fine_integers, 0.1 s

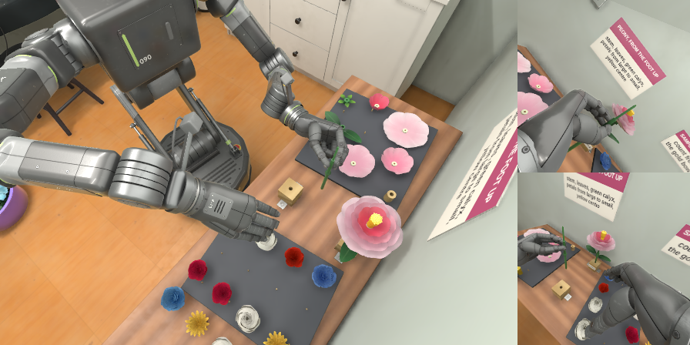R 624 -101 224, -14 31 -94, 91 41 0, 96, tips 15 -12 123, 21 106 124, 4 106 125, -13 107 122, -28 104 102. L 656 108 189, 79 -61 0, -61 -79 0, 2, tips 15 -37 124, 24 -55 125, 6 -55 125, -10 -43 56, -22 -42 51. Base. Camera 806 -193 747, -38 26 -89, 64 77 -5
62409,-10116,22394,-15342,-23814,-2711,9600,1494,-1205,12306,2111,10567,12423,395,10634,12532,-1255,10670,12162,-2815,10436,10223,65607,10819,18942,18362,-6330,18478,239,1534,-3748,12403,2367,-5495,12520,645,-5479,12511,-1009,-4327,5585,-2182,-4157,5074,0,0,0

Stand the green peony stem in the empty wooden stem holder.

62407,-10096,22383,-15350,-23819,-2693,9600,1492,-1200,12307,2112,10562,12425,393,10631,12533,-1256,10666,12164,-2816,10434,10224,61832,7069,18925,18034,-6747,18131,0,1724,-5451,11770,2209,-4730,12232,610,-4710,12142,-1022,-4354,5570,-2140,-4158,5068,-6,25,2
